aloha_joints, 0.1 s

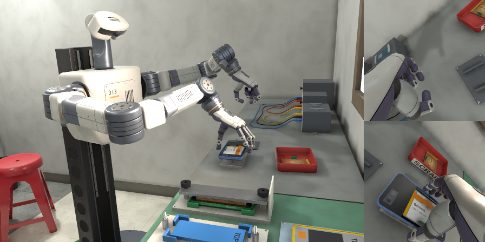R joints 86 10 -83 95 -129 86 -113, 557 83 870, 3 -6 -100, 96 28 1, 90, tips 16 -6 124, 21 99 126, 4 99 125, -12 100 121, -28 99 105. L joints 99 75 -78 121 73 -91 61, 486 344 960, -6 -1 -100, -95 -29 6, 11, tips 17 -29 106, 18 -65 108, 6 -43 74, -10 -41 66, -21 -39 59. Torso joints 546. Base. Camera 1006 -835 1235, -57 79 -25, 82 57 -5
[1.725, 1.304, -1.361, 2.118, 1.267, -1.587, 1.067, 0.11, 0.017, -0.029, 0.106, 0.018, -0.065, 0.108, 0.006, -0.043, 0.074, -0.010, -0.041, 0.066, -0.021, -0.039, 0.059, 1.507, 0.171, -1.446, 1.662, -2.252, 1.497, -1.979, 0.94, 0.016, -0.006, 0.124, 0.021, 0.099, 0.126, 0.004, 0.099, 0.125, -0.012, 0.100, 0.121, -0.028, 0.099, 0.105, 0.546, 0.000, 0.000, 0.000]

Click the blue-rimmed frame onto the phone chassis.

[1.725, 1.304, -1.361, 2.118, 1.267, -1.587, 1.067, 0.11, 0.017, -0.029, 0.107, 0.018, -0.065, 0.108, 0.006, -0.044, 0.075, -0.010, -0.041, 0.066, -0.021, -0.039, 0.059, 1.518, 0.170, -1.439, 1.661, -2.241, 1.504, -1.984, 1.00, 0.016, -0.012, 0.123, 0.021, 0.106, 0.125, 0.004, 0.106, 0.125, -0.012, 0.107, 0.121, -0.029, 0.105, 0.102, 0.546, 0.000, 0.000, 0.000]
